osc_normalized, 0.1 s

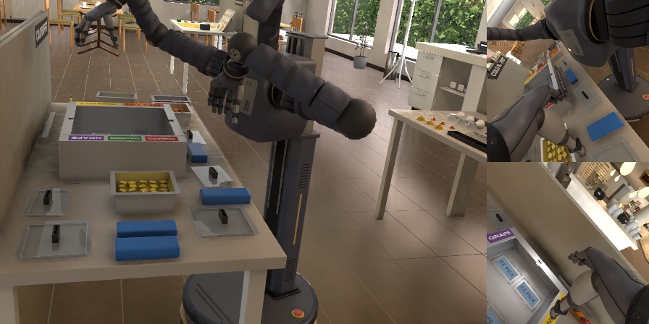R 492 -332 342, 0 0 -100, 100 0 0, 96, tips 15 -12 123, 21 106 124, 4 106 125, -13 107 122, -28 104 102. L 311 222 235, 3 -1 -100, 30 95 0, 96, tips 15 12 123, 21 -106 124, 4 -106 125, -13 -107 122, -28 -104 102. Base. Camera 998 1313 576, -53 -77 -34, -84 54 9

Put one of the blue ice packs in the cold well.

[0.000, 0.000, 0.000, 0.000, 0.000, 0.000, -1.00, 0.000, 0.000, 0.000, 0.000, 0.000, 0.000, 0.000, 0.000, 0.000, 0.000, 0.000, 0.000, 0.000, 0.000, 0.000, -0.012, 0.004, 0.005, 0.007, 0.015, -0.006, -1.00, 0.000, 0.000, 0.000, 0.000, 0.000, 0.000, 0.000, 0.000, 0.000, 0.000, 0.000, 0.000, 0.000, 0.000, 0.000, 0.000, 0.000, 0.000]
